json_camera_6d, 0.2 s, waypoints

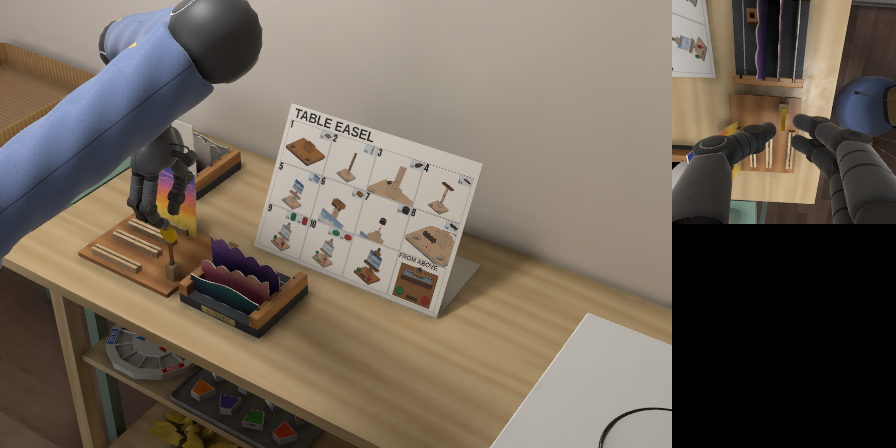R -317 -23 1896, 0 80 60, -56 50 -66, 20, tips 0 -22 176, 15 21 178, -15 20 177. Base. Camera 1269, 0 -81 -59
{"arm": {"position": [-0.317, -0.023, 1.896], "rotation": [0.827, 0.333, -0.453, -0.562, 0.496, -0.662], "gripper": 0.020, "thumb": [0.000, -0.022, 0.176], "index": [0.015, 0.021, 0.178], "middle": [-0.015, 0.020, 0.177]}, "base": [0.000, 0.000, 0.000]}

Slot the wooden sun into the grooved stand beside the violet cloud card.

{"arm": {"position": [-0.317, -0.021, 1.897], "rotation": [0.828, 0.335, -0.450, -0.561, 0.498, -0.661], "gripper": 0.019, "thumb": [0.000, -0.022, 0.176], "index": [0.015, 0.021, 0.178], "middle": [-0.015, 0.020, 0.177]}, "base": [0.000, 0.000, 0.000]}
